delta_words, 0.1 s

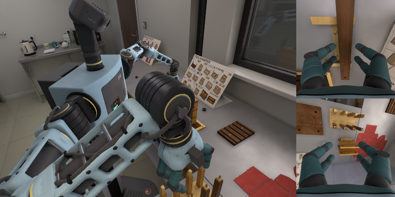R 61 348 228, 22 97 10, 79 -24 57, 59, tips 18 -38 131, 19 38 131, -19 38 131, -19 -38 131. L 151 702 1200, 0 100 0, 89 0 46, 45, tips 19 31 131, 19 -31 131, -19 -32 131, -19 31 131. Base. Camera 753, -5 54 84, 100 9 0

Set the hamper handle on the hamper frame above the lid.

R right 0 tipaway 0t500500500i500500500m500500500r500500500 L left 1 down 18 tipaway 0 close 8t500496500i500504500m500505500r500495500 B500500500
